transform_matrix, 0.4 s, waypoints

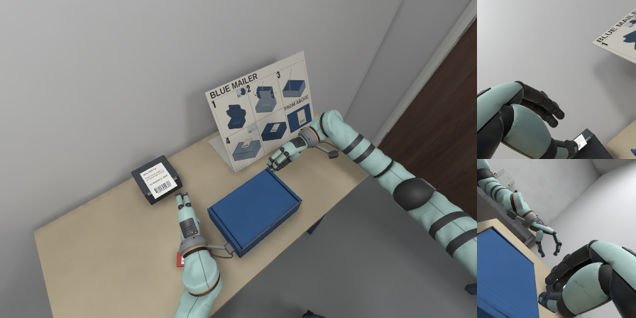R 630 -161 129, 9 58 -81, 13 80 59, 10, tips 13 28 104, 18 50 105, 4 52 105. L 693 110 124, 76 -26 -60, -60 7 -80, 29, tips 12 -19 105, 18 -62 105, 4 -60 105. Base. Camera 389 161 695, 48 -36 -80, -61 -80 -1
right matrix: -0.987 0.131 0.091 0.630 0.159 0.798 0.581 -0.161 0.003 0.588 -0.809 0.129; gripper: 0.010; thumb: 0.013 0.028 0.104; index: 0.018 0.050 0.105; middle: 0.004 0.052 0.105
left matrix: -0.247 -0.602 0.759 0.693 -0.964 0.072 -0.257 0.110 0.100 -0.795 -0.598 0.124; gripper: 0.029; thumb: 0.012 -0.019 0.105; index: 0.018 -0.062 0.105; middle: 0.004 -0.060 0.105
base: 0.000 0.000 0.000

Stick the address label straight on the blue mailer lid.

right matrix: -0.986 0.135 0.093 0.633 0.164 0.799 0.578 -0.154 0.004 0.586 -0.811 0.125; gripper: 0.014; thumb: 0.013 0.025 0.105; index: 0.017 0.053 0.105; middle: 0.004 0.053 0.106
left matrix: -0.201 -0.534 0.821 0.765 -0.971 -0.004 -0.240 0.138 0.132 -0.845 -0.518 0.084; gripper: 0.028; thumb: 0.013 -0.019 0.104; index: 0.018 -0.060 0.106; middle: 0.004 -0.059 0.105
